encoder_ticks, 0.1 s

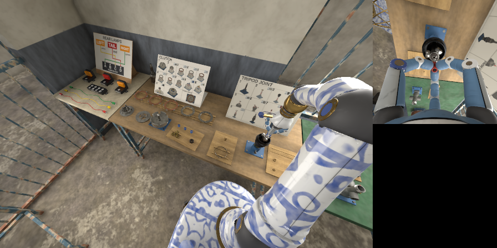R joints 5 27 -2 100 1 53 13, 526 -51 998, 1 -1 -100, 94 -33 1, 7, tips 0 -12 132, 10 6 132, -10 5 132. Torso joints 568. Base. Camera 7 181 1583, 54 25 -81, 42 -91 0
2104,2352,2030,3183,2055,2649,2192,7,0,-12,132,10,6,132,-10,5,132,568,0,0,2048

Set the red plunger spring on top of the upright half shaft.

2104,2355,2030,3184,2055,2644,2192,0,0,-8,129,4,1,128,-4,2,128,568,0,0,2048
